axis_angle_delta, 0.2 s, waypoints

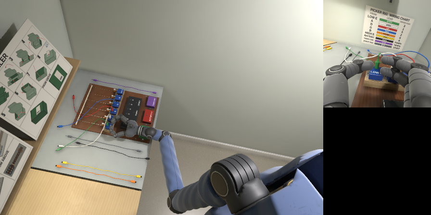R 294 -936 85, 79 -61 -7, -59 -79 16, 15, tips 0 -19 158, 15 19 161, -15 19 160. Base. Camera 505 -137 1557, -32 -45 -83, -90 42 12

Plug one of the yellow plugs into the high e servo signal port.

position: 0.0 0.0 0.2; rotation: 0.06 -0.94 -0.35 0.1; gripper: 1.6; thumb: 0.0 0.0 0.0; index: 0.0 0.1 0.0; middle: 0.0 0.1 0.0
base: 0.0 0.0 0.0
